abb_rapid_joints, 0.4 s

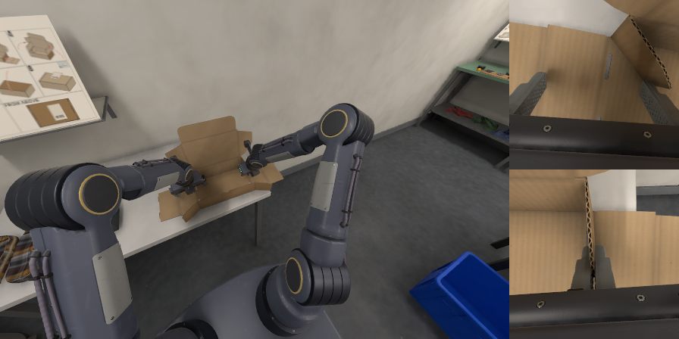R joints 22 37 19 105 -75 23 49, 564 -255 24, 49 3 -87, 6 -100 0, 2. L joints -32 52 -12 88 -30 31 48, 573 9 33, 37 -3 -93, 3 -100 4, 110. Torso joints 412. Base. Camera 43 -36 664, 60 -30 -74, -45 -90 0
T_ROB_R: MoveAbsJ [21.5,36.8,18.9,104.6,-74.7,22.7,48.6], vmax, fine, tool0;
T_ROB_R: g_MoveTo 2.4;
T_ROB_L: MoveAbsJ [-31.8,52.3,-12.5,87.8,-30.2,30.9,48.2], vmax, fine, tool0;
T_ROB_L: g_MoveTo 109.9;
Set_torso [411.7];
Set_base [0.0,0.0,0.0];

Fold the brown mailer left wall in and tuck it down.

T_ROB_R: MoveAbsJ [21.9,37.9,19.7,103.9,-73.0,23.9,46.3], vmax, fine, tool0;
T_ROB_R: g_MoveTo 3.4;
T_ROB_L: MoveAbsJ [-28.2,43.4,-11.4,100.8,-30.8,26.3,44.4], vmax, fine, tool0;
T_ROB_L: g_MoveTo 97.9;
Set_base [0.1,-0.1,0.0];
